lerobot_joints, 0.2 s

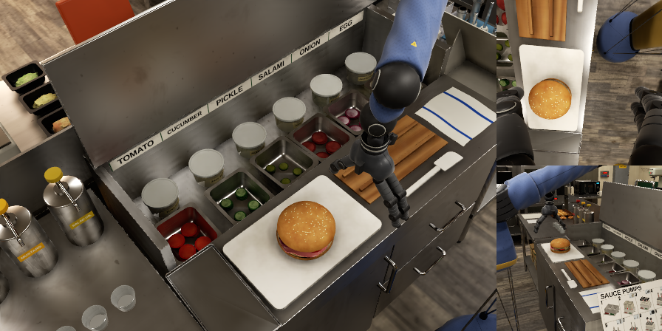R joints 111 7 -104 116 -71 15 36, 561 141 325, -1 0 -100, -95 30 1, 152, tips 0 -107 168, 15 104 169, -15 105 169. Torso joints 787. Base. Camera 341 898 1369, 39 -51 -77, -84 -53 -7
{"j1.pos": 111.5, "j2.pos": 7.0, "j3.pos": -104.0, "j4.pos": 116.0, "j5.pos": -70.6, "j6.pos": 14.6, "j7.pos": 36.0, "grip.pos": 100, "thumb_x.pos": 0.0, "thumb_y.pos": -106.6, "thumb_z.pos": 167.9, "index_x.pos": 15.2, "index_y.pos": 104.4, "index_z.pos": 169.0, "middle_x.pos": -15.2, "middle_y.pos": 104.6, "middle_z.pos": 169.2, "t1.pos": 787.5, "forward.pos": 0.0, "left.pos": 0.0, "turn_left.pos": 0.0}

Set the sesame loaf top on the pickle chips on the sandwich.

{"done": true}
